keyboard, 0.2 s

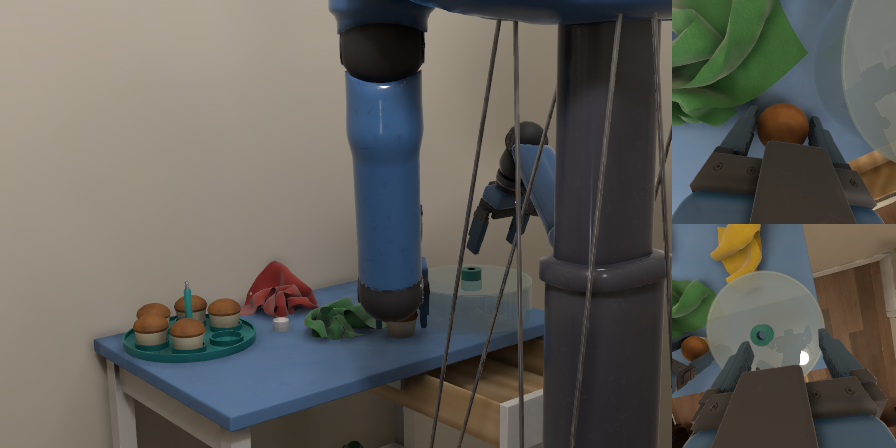R 298 434 1897, -22 92 32, 83 0 56, 94. L 107 552 1781, 0 96 26, 100 0 -1, 72. Base. Camera 1401, -1 20 98, 100 3 0

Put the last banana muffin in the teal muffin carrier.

L> r1 x3
